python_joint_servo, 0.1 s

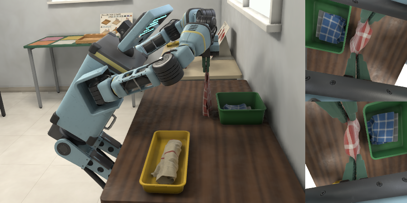R joints 145 24 -76 82 110 -106 -25, 531 -93 248, 0 14 -99, 100 0 0, 4. L joints 155 8 -89 67 119 -98 -27, 536 -3 263, 1 -13 -99, -100 0 -1, 5. Torso joints 273. Base. Camera 479 -1534 645, -13 93 -35, 99 12 -6
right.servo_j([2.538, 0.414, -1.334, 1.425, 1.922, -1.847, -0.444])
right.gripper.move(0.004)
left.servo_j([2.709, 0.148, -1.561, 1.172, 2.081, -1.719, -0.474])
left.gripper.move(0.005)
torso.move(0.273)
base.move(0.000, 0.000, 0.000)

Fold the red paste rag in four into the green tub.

right.servo_j([2.529, 0.386, -1.343, 1.351, 1.892, -1.847, -0.500])
right.gripper.move(0.001)
left.servo_j([2.696, 0.122, -1.577, 1.096, 2.062, -1.720, -0.530])
left.gripper.move(0.004)
